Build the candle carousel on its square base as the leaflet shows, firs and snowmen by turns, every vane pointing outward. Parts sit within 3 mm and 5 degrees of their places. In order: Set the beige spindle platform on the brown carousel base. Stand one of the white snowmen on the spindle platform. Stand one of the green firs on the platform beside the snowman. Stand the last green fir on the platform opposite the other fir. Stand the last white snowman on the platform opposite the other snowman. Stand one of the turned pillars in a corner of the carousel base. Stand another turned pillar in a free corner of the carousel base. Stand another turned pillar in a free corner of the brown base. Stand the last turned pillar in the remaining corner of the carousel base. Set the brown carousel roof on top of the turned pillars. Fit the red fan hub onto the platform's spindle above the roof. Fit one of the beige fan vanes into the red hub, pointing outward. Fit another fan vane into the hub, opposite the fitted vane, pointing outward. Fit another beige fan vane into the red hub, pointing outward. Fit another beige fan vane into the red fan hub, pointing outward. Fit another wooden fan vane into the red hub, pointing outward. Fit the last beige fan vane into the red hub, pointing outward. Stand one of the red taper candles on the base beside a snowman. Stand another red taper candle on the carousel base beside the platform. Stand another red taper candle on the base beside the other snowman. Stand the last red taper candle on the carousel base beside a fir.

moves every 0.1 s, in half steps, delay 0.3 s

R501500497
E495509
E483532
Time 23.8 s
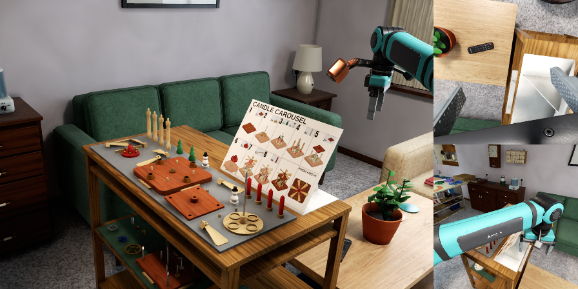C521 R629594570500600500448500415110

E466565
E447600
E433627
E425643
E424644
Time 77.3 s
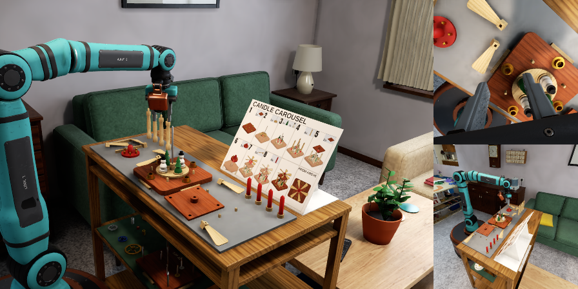C521 R451622621500600504600500497044

R503512626500500500500
R503520612
R502532580500500500500
R501540546
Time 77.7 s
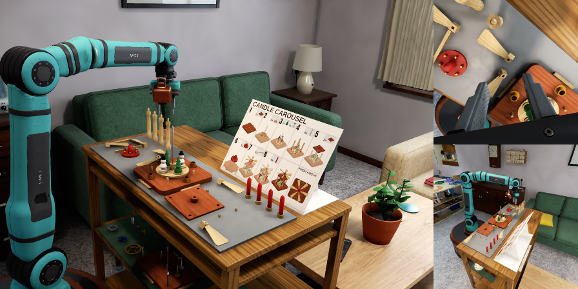C521 R452622643500600500600500497044

R498532518
R498518504
hold
hold
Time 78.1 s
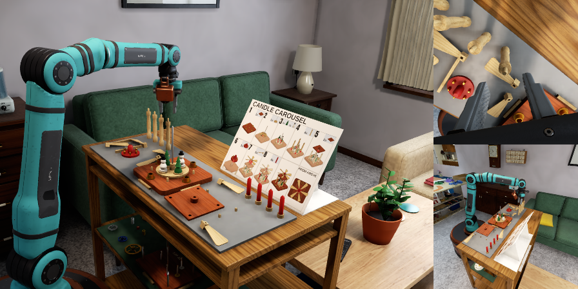C521 R452626658500600500600500497044

hold
hold
hold
R502500496
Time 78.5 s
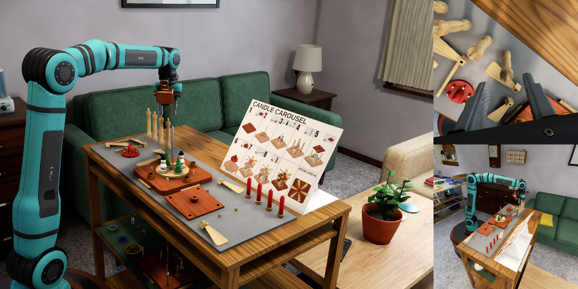C521 R452629659500600500600500497044

hold
hold
R500500496
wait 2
R500514496
R498532496
R498550496
R498560496
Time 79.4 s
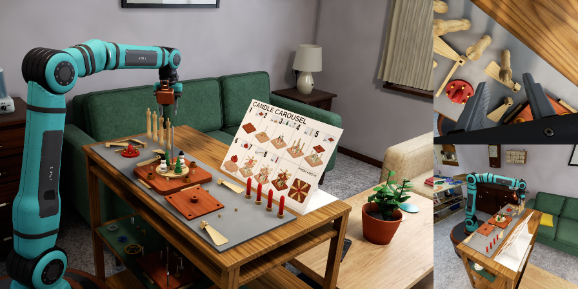C521 R452629659500600500600500497044

R500554496
R500542496
R500524496
hold
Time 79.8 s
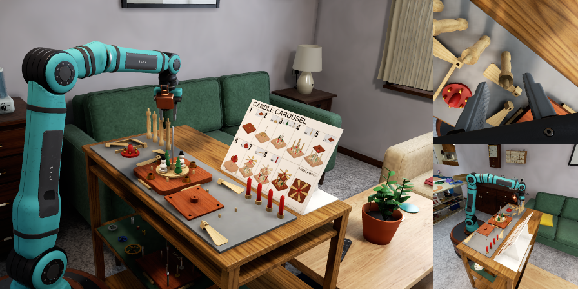C521 R452635659500600500600500497044

hold
R500500498500500500463
hold
hold
